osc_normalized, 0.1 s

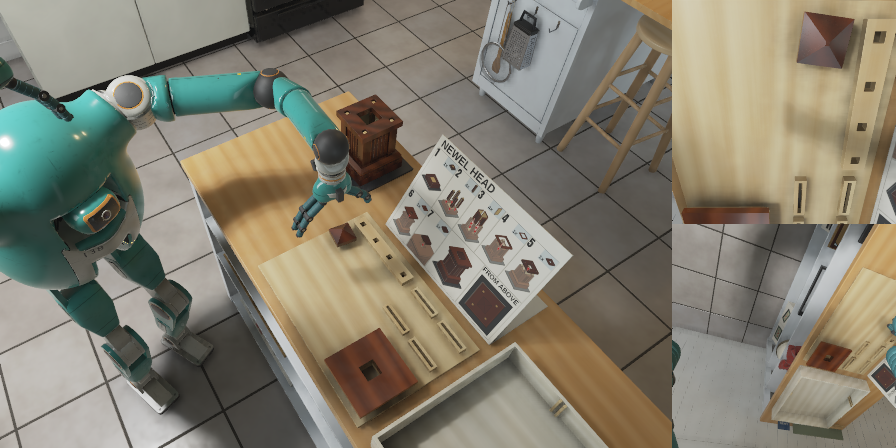R 209 -54 566, 26 0 -96, 0 100 0, 126, tips 0 -75 146, 12 74 147, -12 74 147. L 548 344 176, 0 1 -100, 45 89 1, 126, tips 0 95 132, 12 -94 134, -12 -93 134. Base. Camera 1005 -289 1194, -35 49 -80, 82 57 0

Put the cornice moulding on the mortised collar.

[0.000, 0.000, 0.000, 0.000, 0.000, 0.000, -1.00, 0.000, 0.000, 0.000, 0.000, 0.000, 0.000, 0.000, 0.000, 0.000, 0.056, -0.160, -0.034, -0.004, 0.006, -0.015, -1.00, 0.000, 0.000, 0.000, 0.000, 0.000, 0.000, 0.000, 0.000, 0.000, 0.000, 0.000, 0.000]
